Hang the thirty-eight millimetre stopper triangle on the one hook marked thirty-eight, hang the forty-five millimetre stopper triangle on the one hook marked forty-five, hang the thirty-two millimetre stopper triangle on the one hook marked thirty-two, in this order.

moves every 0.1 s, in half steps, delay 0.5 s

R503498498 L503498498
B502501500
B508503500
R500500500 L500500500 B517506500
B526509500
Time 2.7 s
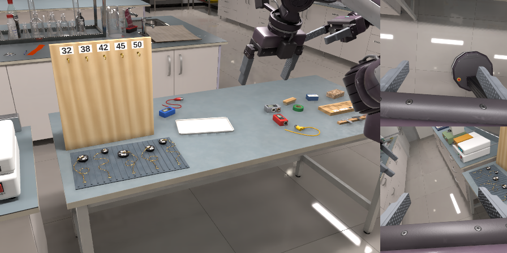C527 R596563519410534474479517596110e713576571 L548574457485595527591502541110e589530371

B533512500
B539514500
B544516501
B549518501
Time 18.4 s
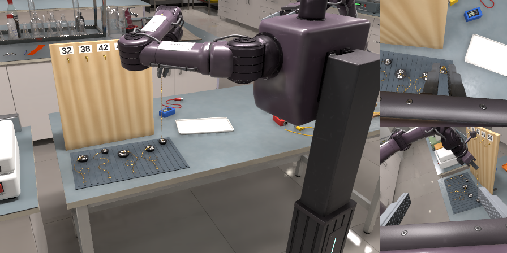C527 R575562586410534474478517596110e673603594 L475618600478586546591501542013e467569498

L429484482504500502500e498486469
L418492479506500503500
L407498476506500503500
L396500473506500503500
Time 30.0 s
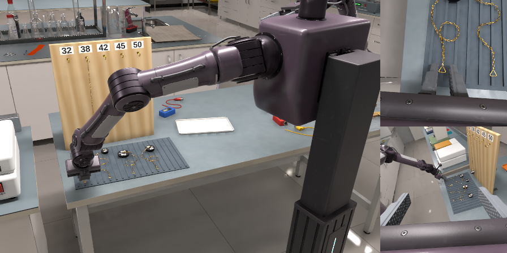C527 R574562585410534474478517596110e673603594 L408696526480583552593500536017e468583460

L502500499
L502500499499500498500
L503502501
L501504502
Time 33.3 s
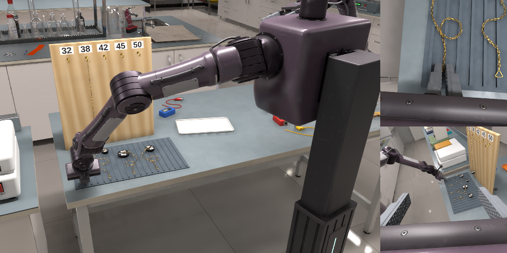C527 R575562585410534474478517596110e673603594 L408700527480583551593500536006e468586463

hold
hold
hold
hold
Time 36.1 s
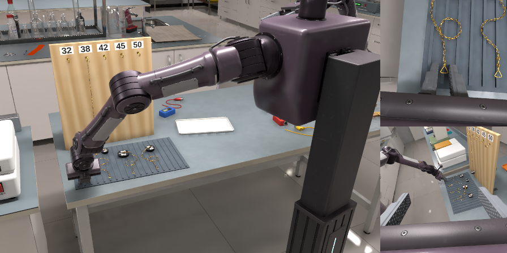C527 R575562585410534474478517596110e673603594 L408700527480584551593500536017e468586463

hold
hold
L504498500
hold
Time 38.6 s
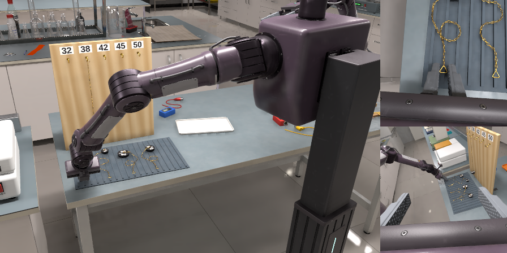C527 R574562585410534474478517596110e673603594 L408697527480584551593500536013e468584462

L486386564497498499500
L486388564
L485386565499498498500
L485388565497496499500
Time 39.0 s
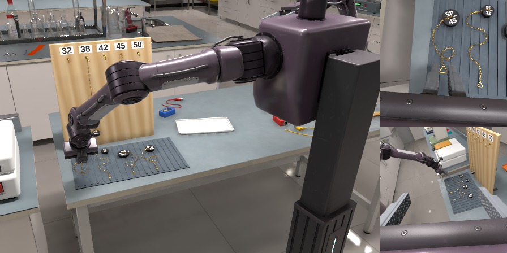C527 R574562585410534474478517596110e673603594 L406679533480584551593500537013e468577457

L488388558
L490388550498498501500
L493386539
L497388530500498500500
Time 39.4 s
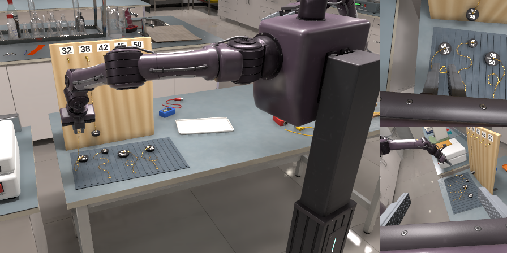C527 R574562586410534474478517596110e673603594 L402654547479585549592500538013e466569460

L503394521e504450539
L511398519e505454536
L518412519e505466532
L526432520e505474527
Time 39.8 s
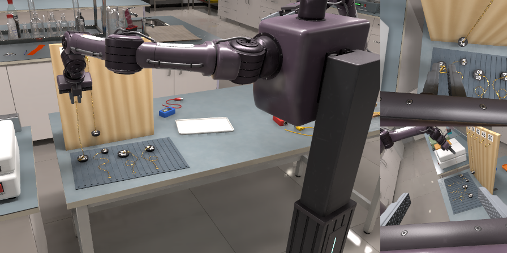C527 R574563586410534474478517596110e673603594 L399629559479585548592500540013e465562469

L530450524e506478518
L536466530
L544482535504500502500
L549494541506500503500
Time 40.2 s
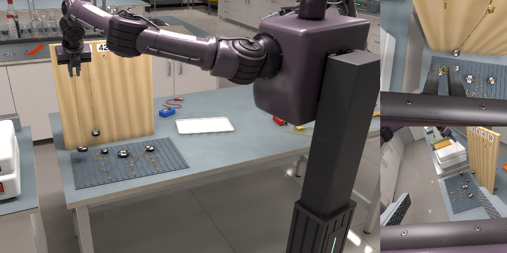C527 R575562585410534474478517596110e673603594 L400606564478585548591500541013e466553476

L554498545506500503500
L559498549508500502500
L562498554509500504500
L561498552509500504500
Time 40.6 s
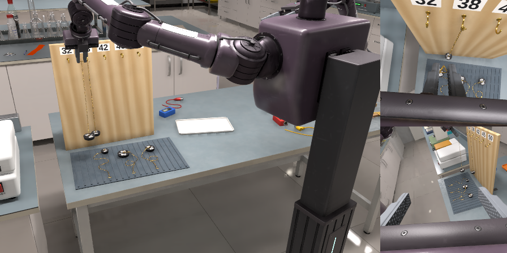C527 R575562586410534474478517596110e673603594 L407597571478585548591501541013e467548478

L557498550509500504500
L551498544509500504500
L546498538508500502500
L538498533508500502500
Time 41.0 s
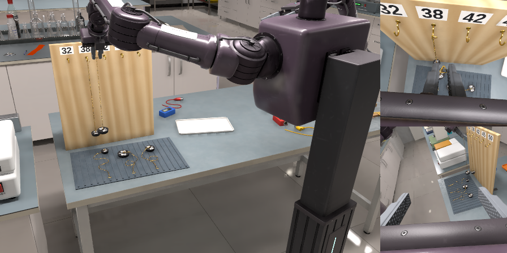C527 R575562585410534474478517596110e673603594 L418597581476582552591500541013e466549478

L532498527506502503500
L528498523e503494517
L522498517503500501500e503492517
L514498512
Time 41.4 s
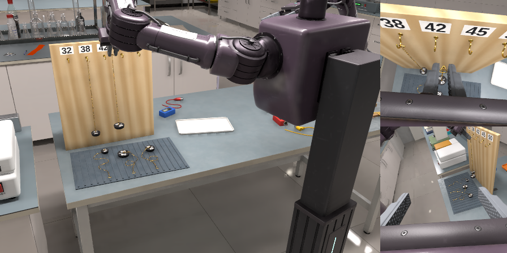C527 R575563586410534474478517596110e673603594 L430597593473577558591500542013e466550480

L509498507
L504498502
hold
hold
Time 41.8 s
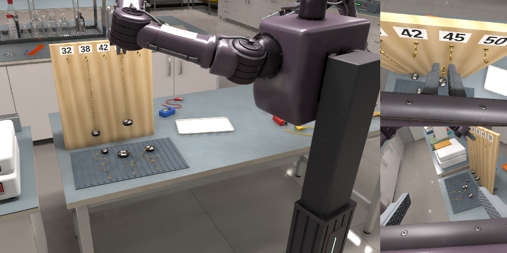C527 R575563586410534474478517596110e673603594 L436597598473575560591500541013e466550483

hold
hold
hold
L501500495
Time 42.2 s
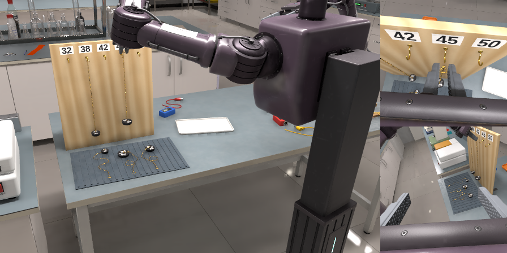C527 R575563586410534474478517596110e673603594 L438597601472574561591500541013e467550484

hold
hold
hold
hold
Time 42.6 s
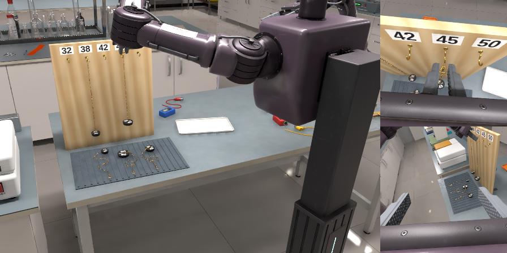C527 R575563586410534474478517596110e673603594 L438597601472574561591500541013e467550484

hold
hold
hold
hold
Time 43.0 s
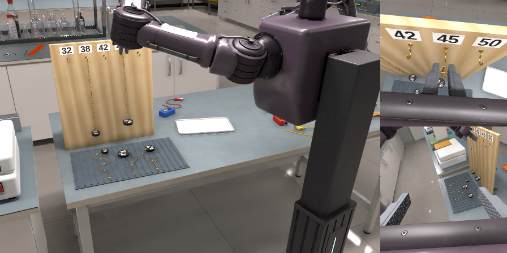C527 R575562586410534474478517596110e673603594 L438597600472574561591500541013e467550484

hold
hold
hold
hold
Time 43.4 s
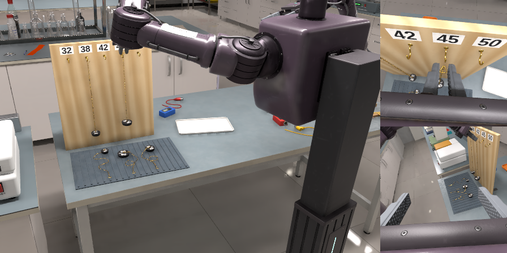C527 R575563586410534474478517596110e673603594 L438597601472574561591500541013e467550484

hold
hold
hold
hold
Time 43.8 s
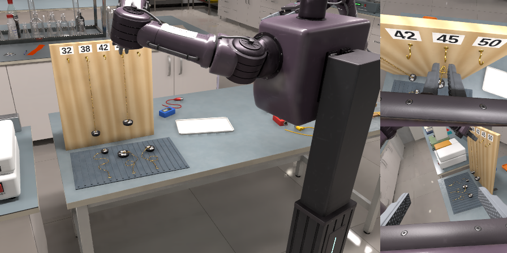C527 R575563586410534474478517596110e673603594 L438597601472574561591500541013e467550484

hold
L499498503
L495500508
L494502513
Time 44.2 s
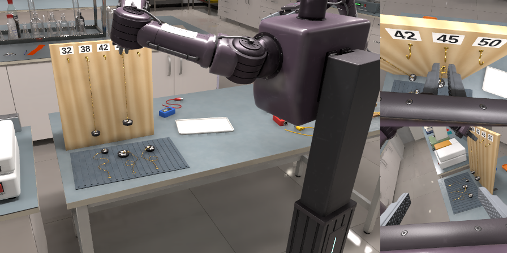C527 R575563586410534474478517596110e673603594 L438597601472574561591500541013e467550484

L493502516501500502500
L495502515
L498502513
L502500508
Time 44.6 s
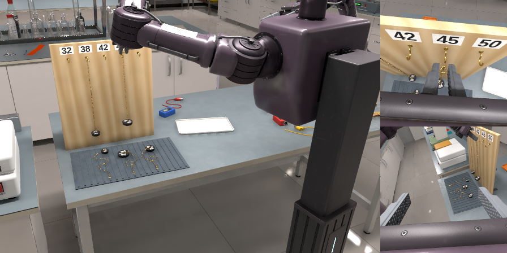C527 R575562586410534474478517596110e673603594 L438597601472574561591500541013e467550484

L503500505
L503502501
L501506497
L501508495
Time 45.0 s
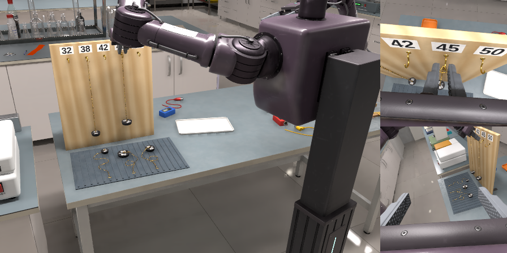C527 R575563586410534474478517596110e673603594 L436598605472574561591500541013e467550488

L502508496
L502506496
L503506494
L503508494
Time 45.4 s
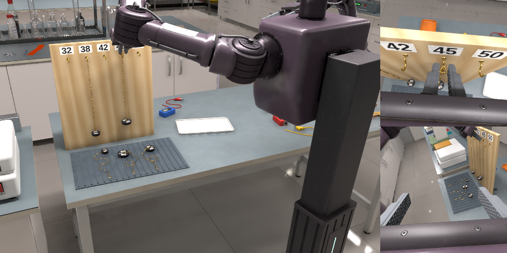C527 R575562586410534474478517596110e673603594 L436598606472574561591501541013e467550490

L502508496
L500506500
L500504500
L502502499
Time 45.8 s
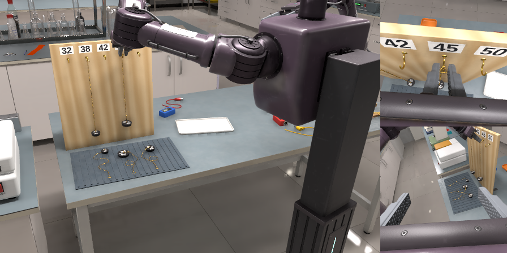C527 R575563586410534474478517596110e673603594 L436601606472574561591501541013e467551489

hold
hold
L501498497
hold
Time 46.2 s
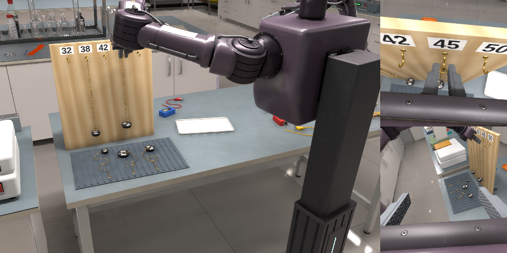C527 R575562586410534474478517596110e673603594 L436602606472574561591501541013e467552489

hold
L501498497500500500514
hold
hold
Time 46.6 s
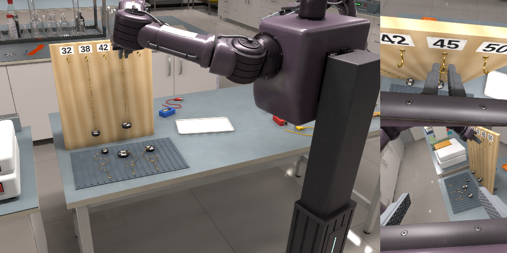C527 R575563586410534474478517596110e673603594 L436603606472574561591501541013e467552489

hold
hold
hold
L504500495
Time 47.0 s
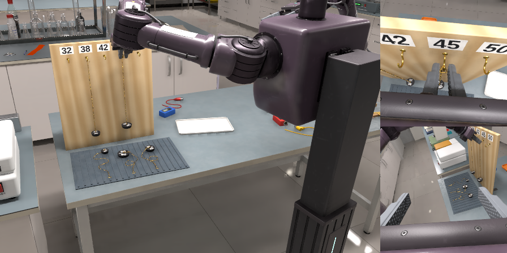C527 R575563586410534474478517596110e673603594 L436603606472574561591501541013e467552489

L506500487
L508498474
L516498456
L520502439
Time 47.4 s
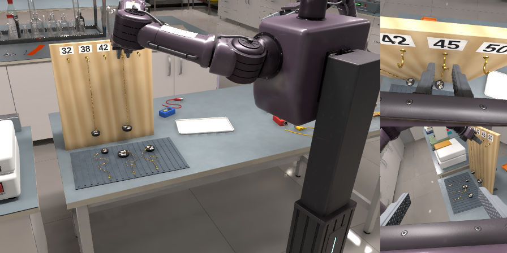C527 R575563586410534474478517596110e673603594 L436603606472574561591501541027e467552489

L522512427499500498500
L516528421496500498500
L507550424496502498500
L497568428495502499495
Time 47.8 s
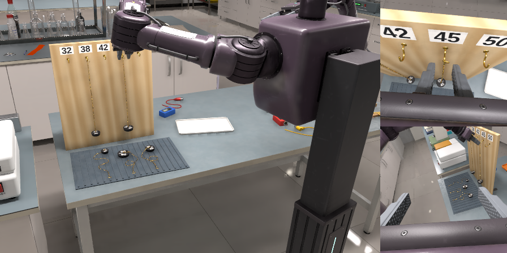C527 R575563586410534474478517596110e673603594 L438603602472574561591501541027e466552486

L489584430494502497500
L485592430494502497500e508524451
L482596427494502497495
L485594427494502497495
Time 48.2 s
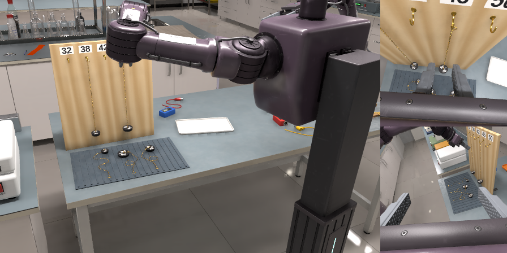C527 R575562585410534474478517596110e673603594 L442607587473575560591500541027e465555472

L484598426494502497500
L482598427495502499500
L482596427495502499500
L484596430495502496500
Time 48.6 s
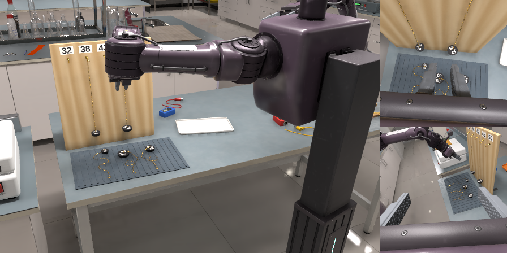C527 R575563586410534474478517596110e673603594 L439627571475578557592501540018e467562459

L487596434495502496500
L487594438495502499500
L489596446495502499500
L492592458
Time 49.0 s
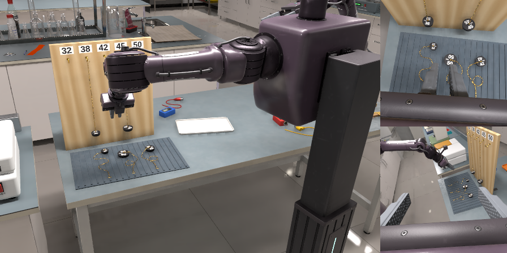C527 R575562585410534474478517596110e673603594 L435646557477581554592501539017e469567450

L494586471497502499500
L498576478
L500562488
L501546495
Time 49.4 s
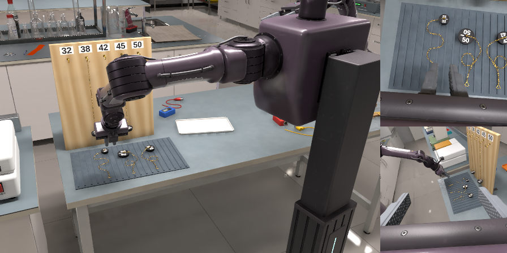C527 R575562585410534474478517596110e673603594 L431671541480584550593500537017e471571447

L503528498
L503516498
hold
hold
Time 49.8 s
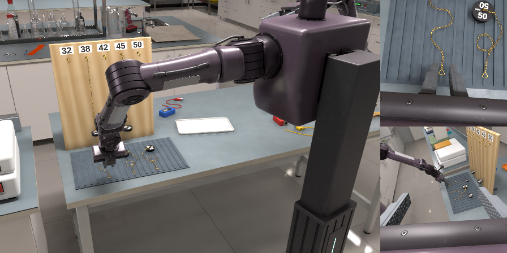C527 R574563586410534474478517596110e673603594 L430690535482585549593500536017e469575453

hold
hold
hold
L501498502
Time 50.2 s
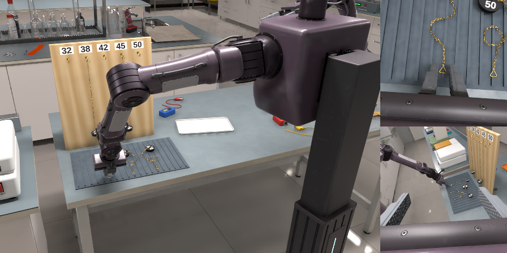C527 R575562585410534474478517596110e673603594 L430696535482585549593500536017e468579457

hold
hold
hold
hold
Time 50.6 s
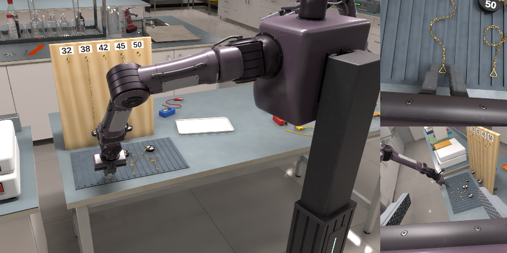C527 R575562585410534474478517596110e673603594 L430696535481585549593500536017e468579457

hold
L502500499501498502500
L501502497
L502504496
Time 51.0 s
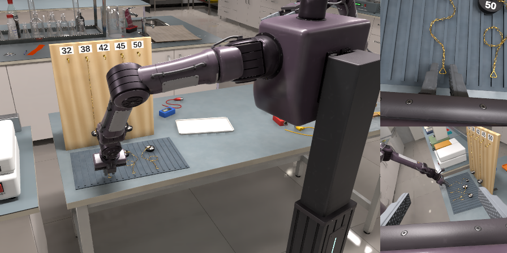C527 R575562586410534474478517596110e673603594 L430696535481585549593500536017e468579458

L502508499
L502510499
L502510499
L502508499
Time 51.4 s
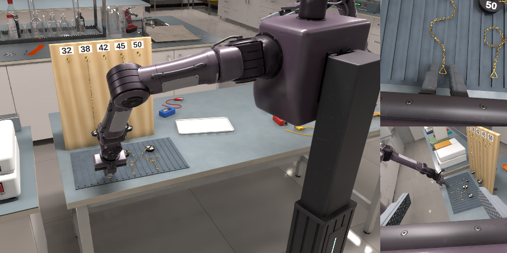C527 R575562585410534474478517596110e673603594 L430696535481585549593500536017e468579458

L502504499
L502502499
hold
hold
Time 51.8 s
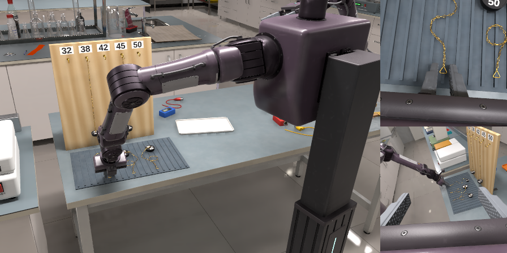C527 R575562586410534474478517596110e673603594 L430698535481585549593500537017e468580459

hold
L503498498500500500495
hold
hold
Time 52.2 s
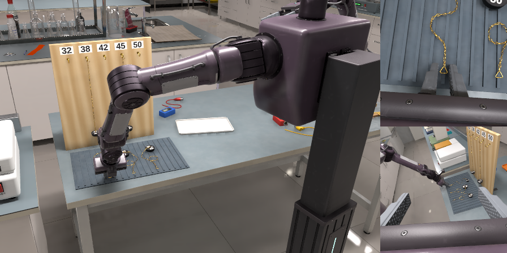C527 R575562585410534474478517596110e673603594 L429700535480585549593500537017e467581460

hold
hold
L502498499500500500496
hold
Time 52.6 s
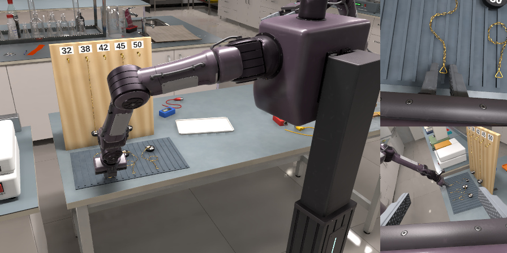C527 R575562585410534474478517596110e673603594 L430700535481585549593500537017e467581460

L502498499500500500496
hold
hold
hold
